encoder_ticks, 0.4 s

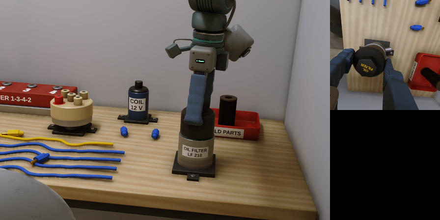R joints 23 52 79 1 49 76, 633 -255 114, 1 2 -100, 98 -17 0, 71. Torso joints 254. Camera -271 -270 429, 94 10 -33, 12 -99 4
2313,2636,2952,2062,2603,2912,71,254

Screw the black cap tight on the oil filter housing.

2337,2633,2960,2050,2602,3427,61,254
